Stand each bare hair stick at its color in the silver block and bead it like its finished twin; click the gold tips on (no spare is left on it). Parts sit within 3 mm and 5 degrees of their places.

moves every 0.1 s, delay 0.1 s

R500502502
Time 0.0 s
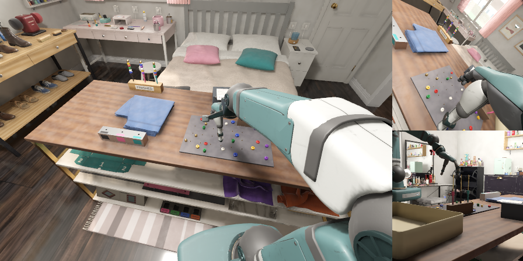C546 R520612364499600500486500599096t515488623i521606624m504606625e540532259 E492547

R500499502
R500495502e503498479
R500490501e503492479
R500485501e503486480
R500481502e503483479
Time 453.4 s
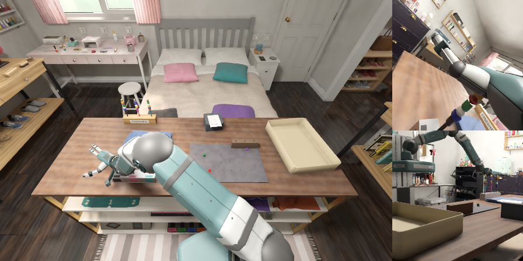C546 R387681371462588527429453552090t617543538i527642598m504653602e474582316 E492547

R505503509
hold
R505502509
R504501509
R504501509
R504500509
R504500509500499500500
R504499508
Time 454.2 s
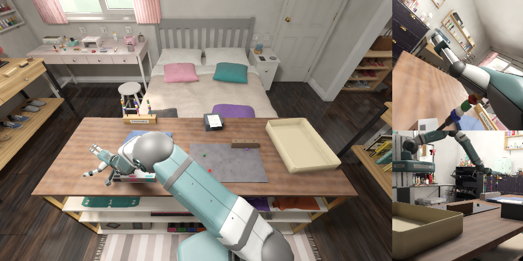C546 R387681371462588528429453552090t617543538i527642598m504653602e475582316 E492547

R504498508
R505495508
R506486509
R509475509499500500500
R520468507497501497500
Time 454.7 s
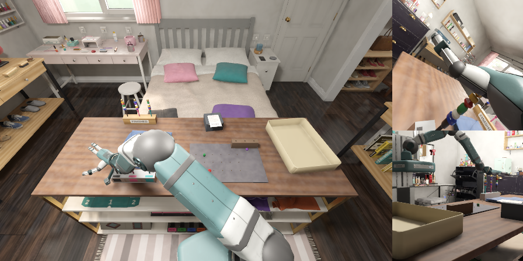C546 R388676371462588528429453552090t617543538i527642598m504653602e477576315 E492547

R532466506495502494500
R540468506493503492500
R544471506492503491500
R545474506492503491500
R542476507493503492500
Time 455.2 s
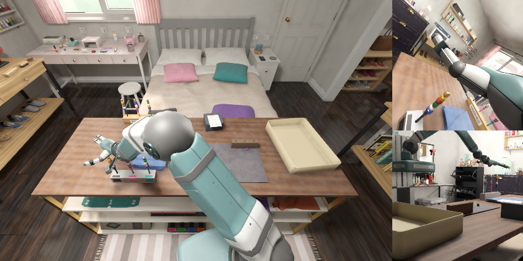C546 R404658369475595520427468560090t617543538i527642598m504653602e491556309 E492547

R534482508494502494500
R525488509495502496500
R517494509497501497500
R513497509498500498500
R509499509
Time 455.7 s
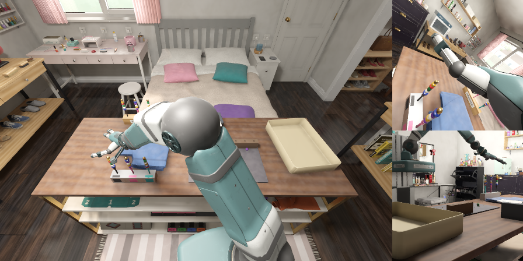C546 R416650369484598514427479565090t617543538i527642598m504653602e498550306 E492547

hold
hold
hold
R512512510502500503500
R519523511505501506500
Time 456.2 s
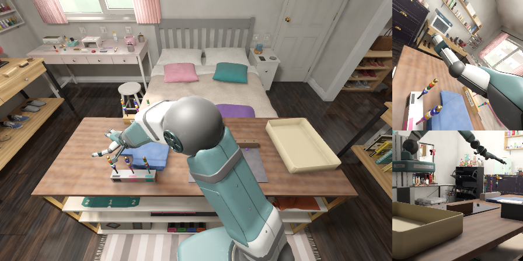C546 R418652369483597515428477565090t617543538i527642598m504653602e498550306 E492547

R525533512507502508500
R528540512508503509500
R529544512509503510500
R527542512509503509500
R520537511506502506500
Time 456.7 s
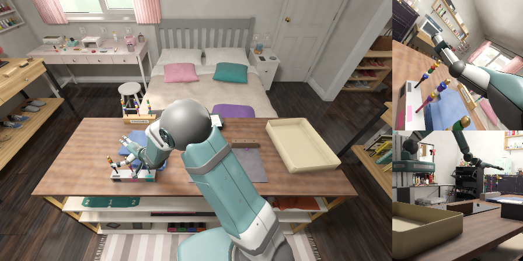C546 R429671372469590531437456564090t617543538i527642598m504653602e493560316 E492547

R513530509503501503500
R508520508
R506512507
R505507507
R505505507
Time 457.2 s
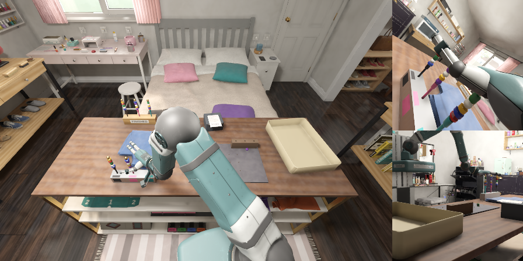C546 R431680372467588534439453563090t617543538i527642598m504653602e489567321 E492547

R504504507
R505504507
hold
hold
hold
R502503509
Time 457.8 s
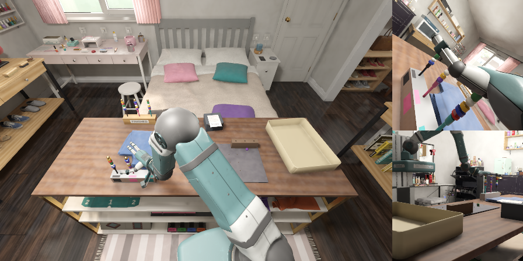C546 R431681373468588534439453563090t617543538i527642598m504653602e489568321 E492547

R500503510
R501503510
hold
R504502508
R504502507
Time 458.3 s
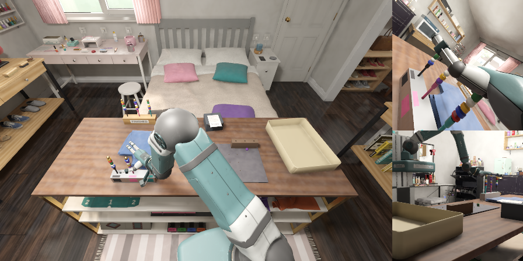C546 R429681374468588534438453563090t617543538i527642598m504653602e489568321 E492547

R506503505
R507503504
R507502504
R507502505
R507503505
hold
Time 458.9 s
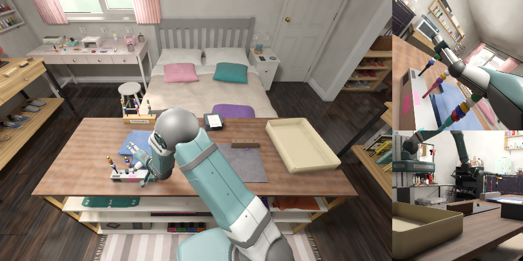C546 R430681373468588534438453563090t617543538i527642598m504653602e489568321 E492547

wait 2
R505502507
R505501506
R505500506
hold
R505500507
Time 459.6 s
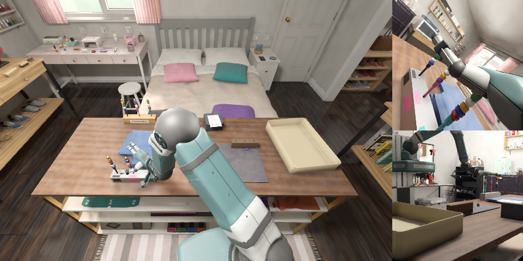C546 R431681372468588534438453563090t617543538i527642598m504653602e489567321 E492547

R505499507
R505498507
R505495507
R504485507
R502475506498499499500
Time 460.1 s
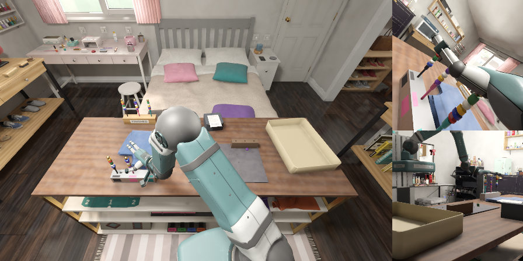C546 R431678372468588534439453563090t617543538i527642598m504653602e490566320 E492547

R495464504495498496500
R487458503492497493500
R482459502490496491500
R481463502490496490500
R485472503492496492500
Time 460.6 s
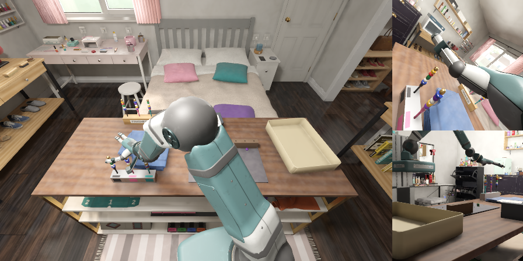C546 R423658370477595522431468565090t617543538i527642598m504653602e497553310 E492547

R491481504494497495500
R496489506496498497500
R501494507497499498500
R503498507
hold
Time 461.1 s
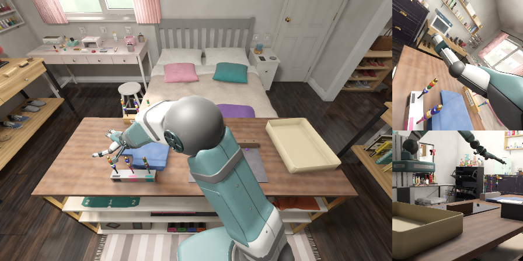C546 R417650368485598514427480565090t617543538i527642598m504653602e499549306 E492547

hold
R506502509
R507503509500499501500
R512512510502500503500
R518524511505501506500
R524535513507502508500
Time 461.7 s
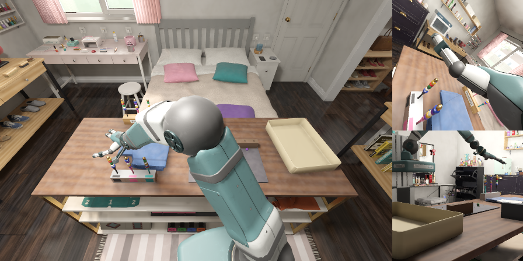C546 R419653369482597516428476565090t617543538i527642598m504653602e498550307 E492547

R528542514509503510500
R530544513509503510500
R528543512508503509500
R519537510506502506500
R511529509
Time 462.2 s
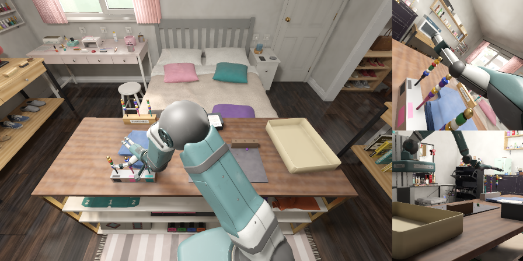C546 R430674372468589532438455564090t617543538i527642598m504653602e491563318 E492547

R507519508
R506510507
R505506507
R505505507
R505504507
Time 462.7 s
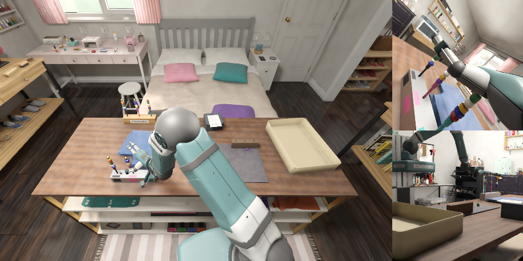C546 R430681372468588534438453563090t617543538i527642598m504653602e489567321 E492547

R505504507
hold
hold
R503502509
R501502511
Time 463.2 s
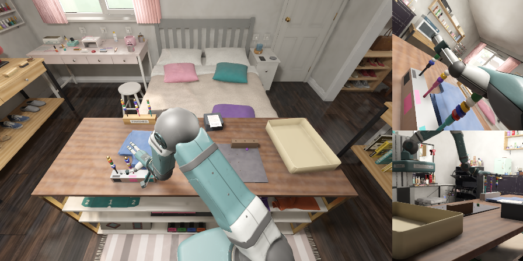C546 R430681373468588534438453564090t617543538i527642598m504653602e489568321 E492547

R501503511
hold
R504502507
hold
R506502506
R507502505
R507502505
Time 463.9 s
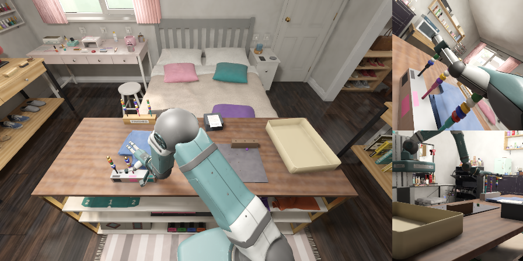C546 R430681374468588534438453564090t617543538i527642598m504653602e489568321 E492547

R507502505
R507502505
hold
hold
hold
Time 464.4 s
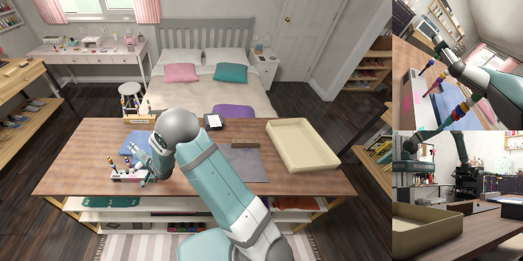C546 R431681373468589534438453564090t617543538i527642598m504653602e489568321 E492547

hold
R505501506
hold
R505500506
R505499507
R505499507
R505498507
R505495507
R504486507
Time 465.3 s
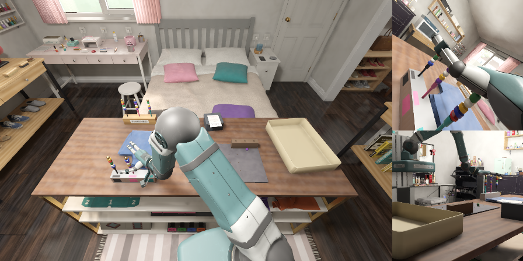C546 R431679373468588534439453564090t617543538i527642598m504653602e490566320 E492547

R502475506498499499500
R495464504495498496500
R487458502492497493500
R482459502490496491500
R481463502490496490500
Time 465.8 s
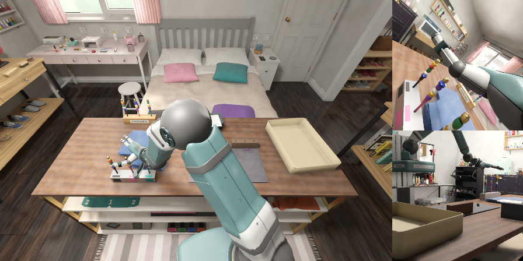C546 R425662371474593526434463565090t617543538i527642598m504653602e497553310 E492547

R486472503492496492500
R491481504494497495500
R496489506496498497500
R500494507
R503498508499499500500
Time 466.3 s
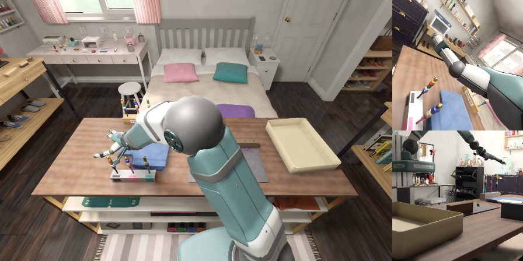C546 R418650368484598514427479565090t617543538i527642598m504653602e499549306 E492547

R505500508499499500500
hold
hold
hold
hold
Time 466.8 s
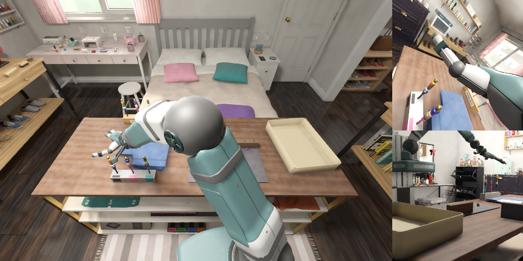C546 R417650368484598514427479565090t617543538i527642598m504653602e499549306 E492547

hold
hold
hold
hold
hold
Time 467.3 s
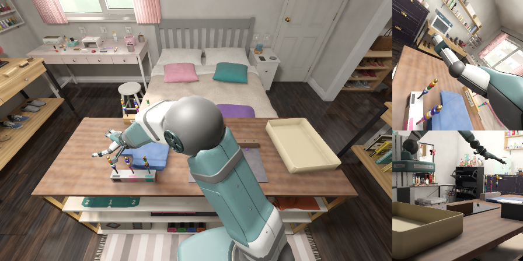C546 R417650368484598514427479565090t617543538i527642598m504653602e499549306 E492547

done
